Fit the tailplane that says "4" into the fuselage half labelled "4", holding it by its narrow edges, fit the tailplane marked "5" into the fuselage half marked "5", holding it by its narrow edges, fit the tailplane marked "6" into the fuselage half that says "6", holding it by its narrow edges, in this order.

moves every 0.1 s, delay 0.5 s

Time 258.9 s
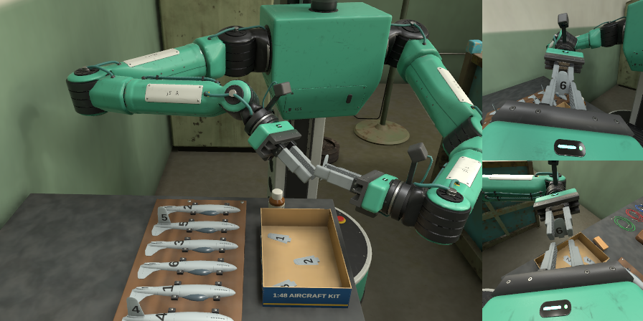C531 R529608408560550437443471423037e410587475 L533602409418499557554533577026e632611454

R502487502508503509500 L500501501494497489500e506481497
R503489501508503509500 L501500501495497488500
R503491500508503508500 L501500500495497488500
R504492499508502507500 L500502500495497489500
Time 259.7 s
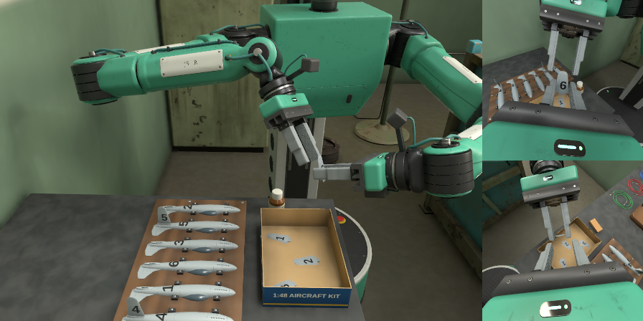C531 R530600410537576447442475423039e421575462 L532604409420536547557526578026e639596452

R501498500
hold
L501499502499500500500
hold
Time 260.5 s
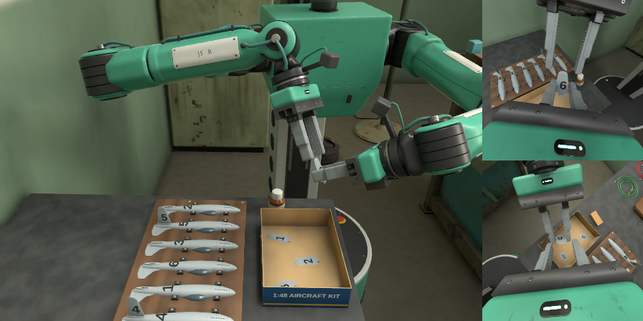C531 R531597409529584454442477422039e427571456 L532605408424549542558523578026e640590451

R504507498493497493500 L500499501
R505507498493497493497
R504505498495498495500
R503503499497499497497
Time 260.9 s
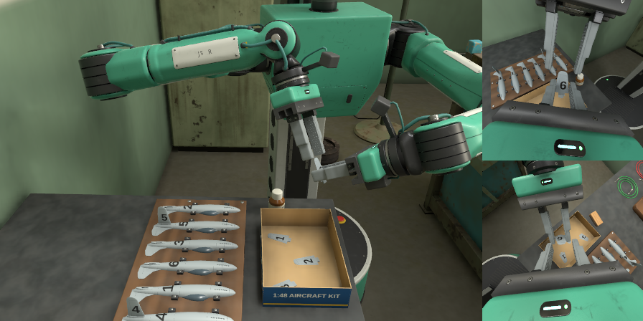C531 R531598409531583453442477422039e426572457 L532605409424549542558523578026e640590451

hold
R502500501499500499497
hold
R500499501500500500497
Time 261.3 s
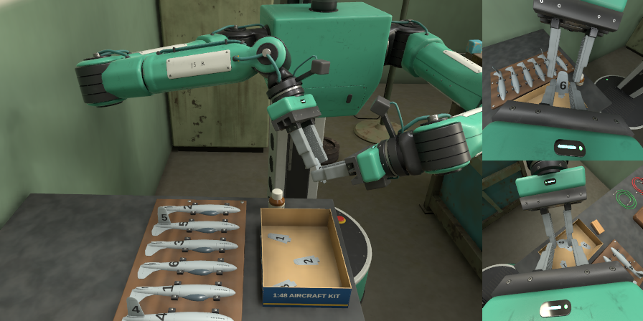C531 R533601408540575447443475422036e423577460 L532605408424549542558523578026e640590451

hold
R501499501500500500497
hold
R501499501500500500497
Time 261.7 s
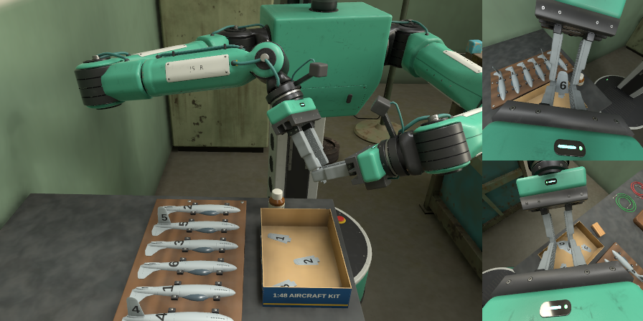C531 R533602407542573446443475422030e422578460 L532605408424549542558523578026e640590451

hold
R501499502500500500497
hold
L501499501500500500497
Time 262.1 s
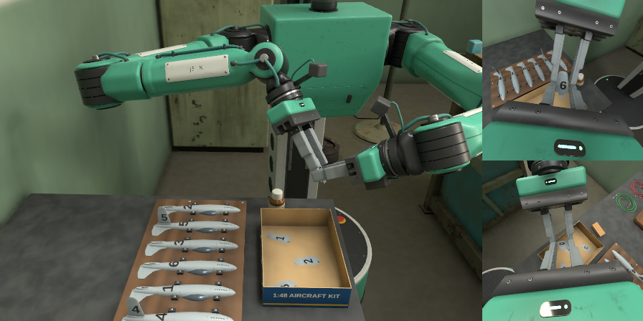C531 R533602407542573446443475422024e422578460 L532605408424549542558523578026e640590451

hold
hold
hold
hold
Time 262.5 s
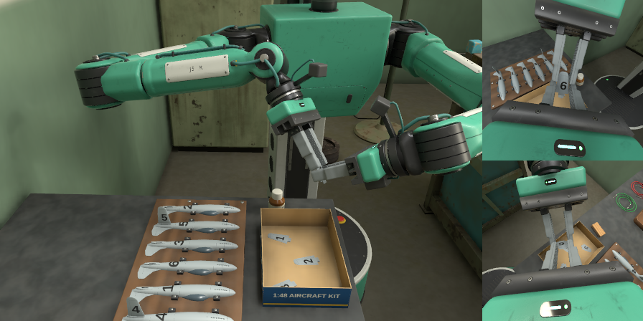C531 R533602407542573446442475422020e422578460 L532605409424549542558523578026e640590451

hold
L501499501500500500513
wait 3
L505497499
L513494494
L522490488
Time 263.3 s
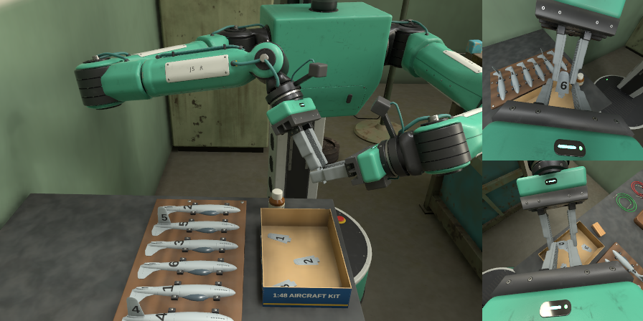C531 R533602407542573446443475422020e422578460 L532605408424549542558523578039e640590451

L530486484
R494500499502502500500 L531484484
R481503496505506500500 L528484486
R467506494510511500500 L521486490
R455509492513515500500 L514490494
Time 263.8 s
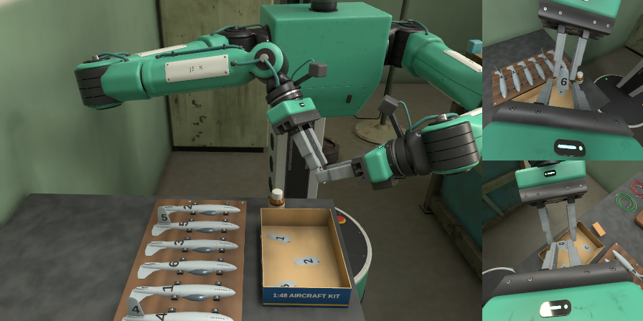C531 R533602407542573446443475422020e422578460 L537603405424549542558523578039e641589451

R448510489515518501500 L509495497
R446510489515519501500
R447510489514519501500e488498516 Le497501499
R446511489513520502500 L501499501
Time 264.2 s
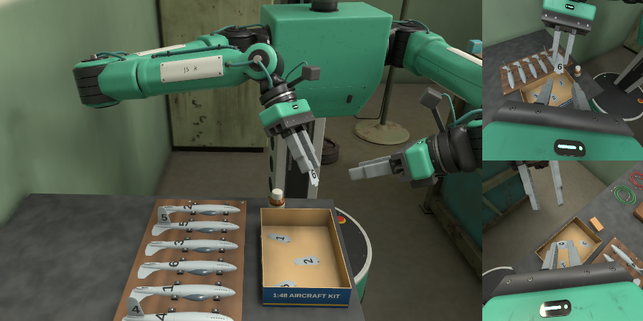C531 R525604405537577449435482426020e418578464 L549596399424549542558523578039e643585452

R446511489513520503500
R447511489512520503500
R447510489511521504500
R447510489510521505500
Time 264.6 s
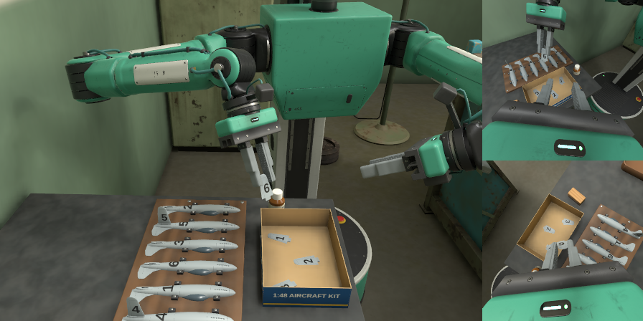C531 R498609400522589460415497447020e412578473 L551595397424549542558523578039e643584452

R447513489510521505500e500499501
R450518489509520505500e500499500
R461523492506516505500
R479528496503509504500
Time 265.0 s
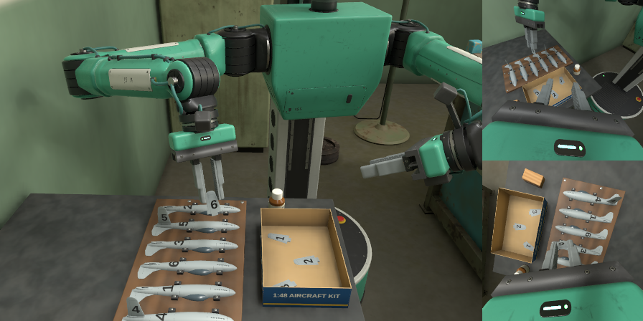C531 R477614395509595471404501472020e409579477 L551595397424549542558523578039e643584452

R492525499501504502500
R498517500
R500508501
R501502501
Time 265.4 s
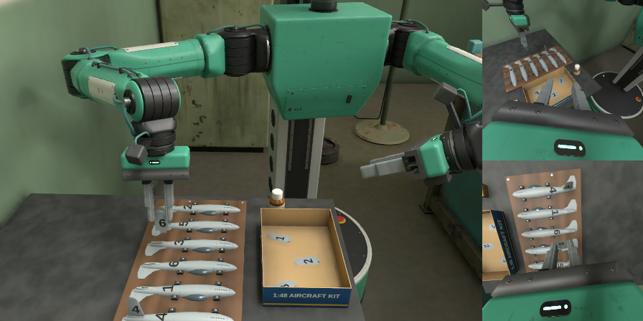C531 R455623391496599483400496500020e408579478 L551595397424549542558523578039e643584452

hold
hold
R501502498500500499500
R501505496499500498500
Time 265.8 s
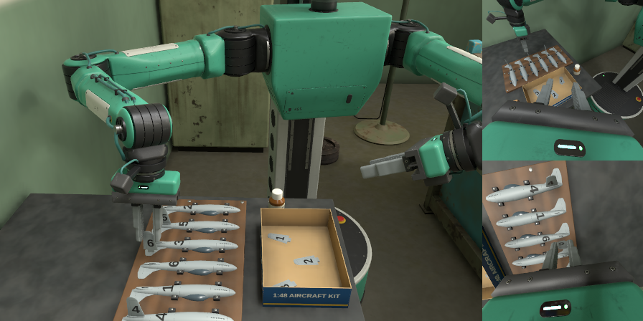C531 R453631390494599485400495504020e408582479 L551595397424549542558523578039e643584452

R501504497
R501501499
hold
R501499501
hold
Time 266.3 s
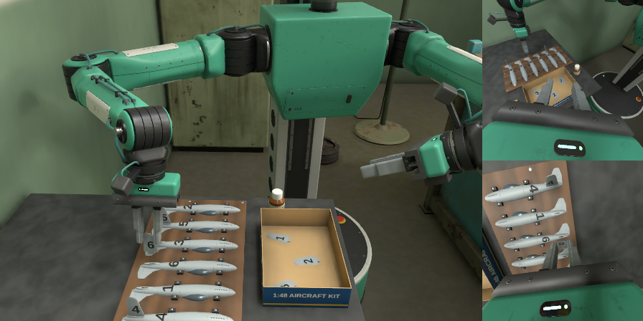C531 R453632390495599485400496504020e408582478 L551595397424549542558523578039e643584452

hold
hold
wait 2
R500501502500499499500
R499503502500498498500
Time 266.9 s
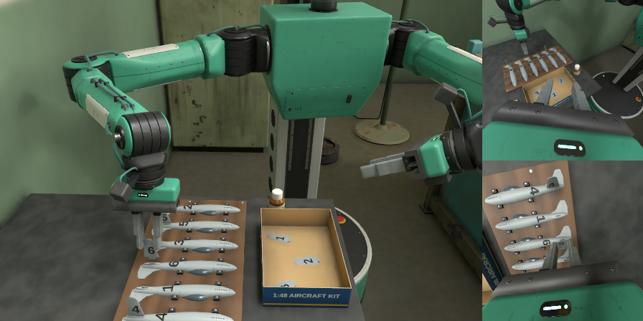C531 R453634389496599484400496504020e408582478 L551595397424549542558523578039e643584452

R500504502
R501504501
R501503501
R501501501
R501501501
R501501501
R501501501
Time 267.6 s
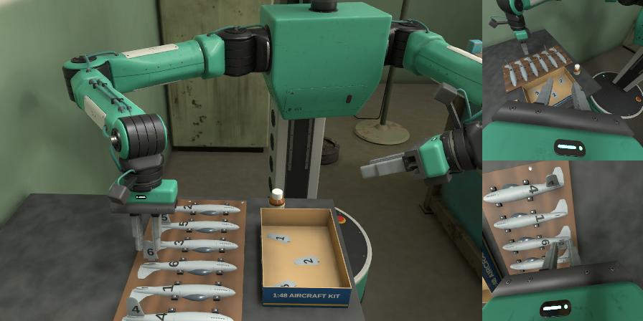C531 R453635389498599484400498502020e408583479 L551595397424549542558523578039e643584452

R501502501
hold
hold
hold
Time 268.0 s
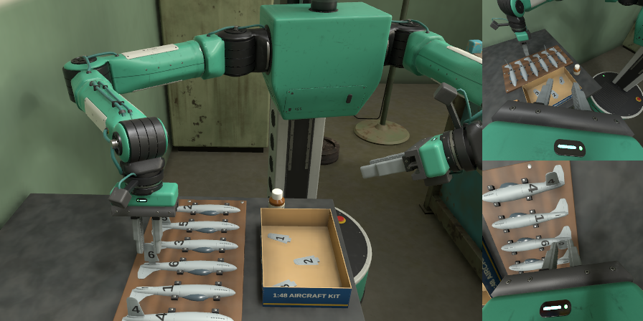C531 R453637389498599484400498502020e408583479 L551595397424549542558523578039e643584452

R500500501
R500501501
R501502501
R501502501
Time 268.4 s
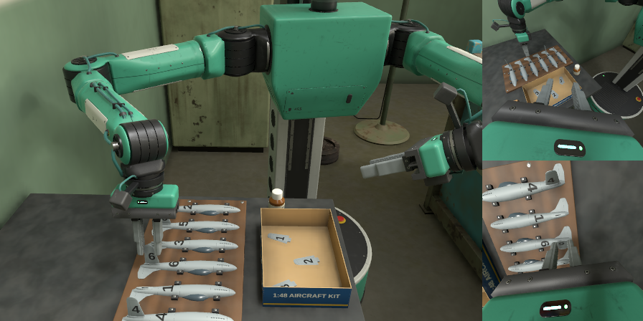C531 R453638389498599484400498502020e408583479 L551595397424549542558523578039e643584452

hold
hold
R501500501
R501499501
hold
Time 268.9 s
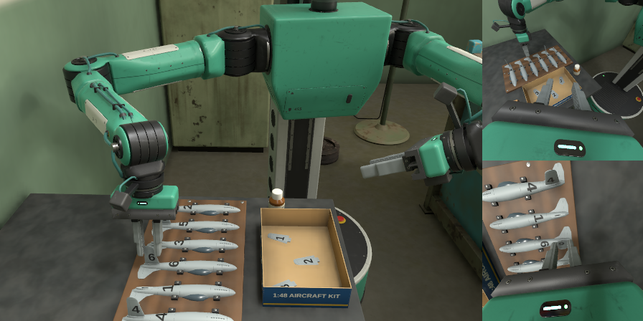C531 R453638389498599484400498502020e408584479 L551595397424549542558523578039e643584452

R501500501500500500519
hold
hold
hold
R501497502
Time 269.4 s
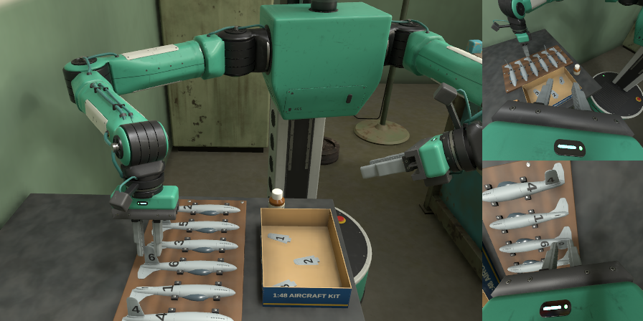C531 R453638389498599484400498502020e408584479 L551595397424549542558523578039e643584452

R500489502
R500478501
R501467501
R501460501
R500458501e504488495
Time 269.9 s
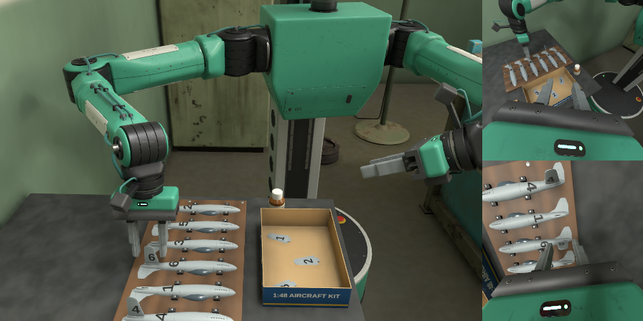C531 R453638389498599484400498502039e408584479 L551595397424549542558523578039e643584452

R500459501e504488494
R501463501e504490494
R501469501
R501477501
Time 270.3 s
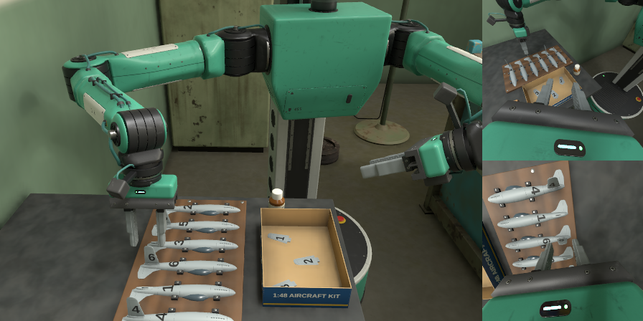C531 R453628389498599484400498502039e408581479 L551595397424549542558523578039e643584452

R501484502
R501491501
hold
hold
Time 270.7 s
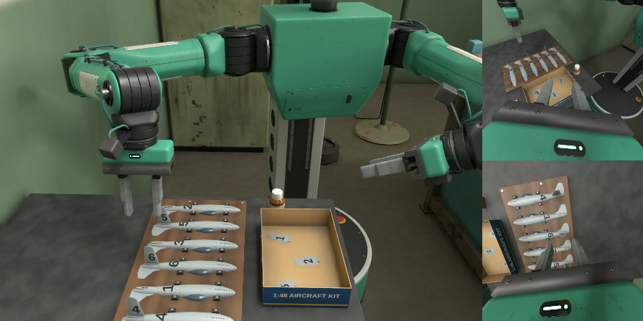C531 R453611389498599484400499502039e409576477 L551595397424549542558523578039e643584452

hold
hold
hold
hold
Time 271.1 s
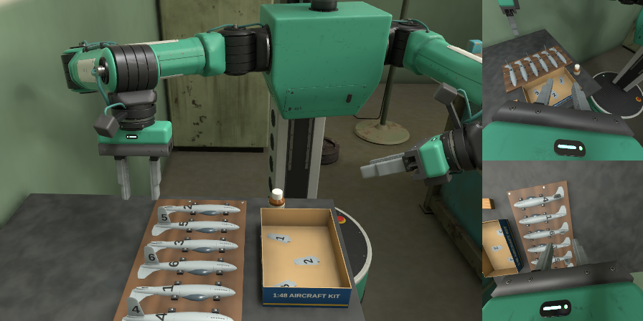C531 R453606389498599484400499502039e409575476 L551595397424549542558523578039e643584452

hold
hold
hold
hold
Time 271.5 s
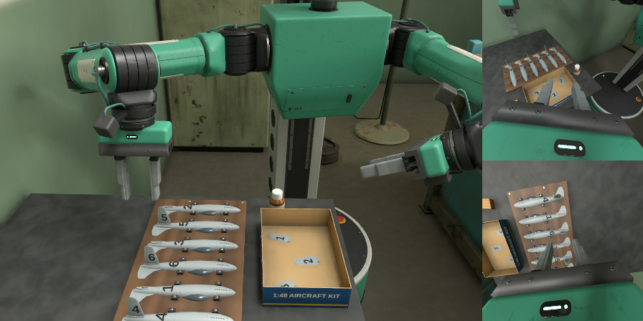C531 R453606389498599484400499502039e409575476 L551595397424549542558523578039e643584452

hold
hold
hold
hold
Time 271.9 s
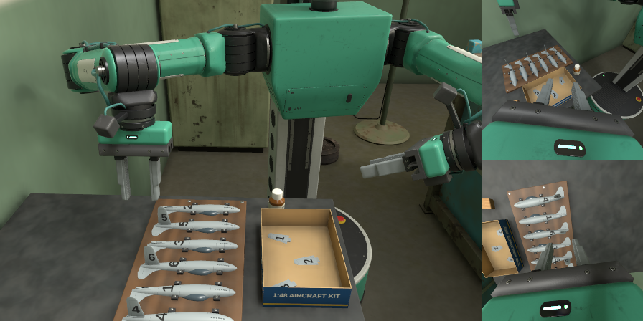C531 R453606389498599484400498502039e409575476 L551595397424549542558523578039e643584452

done
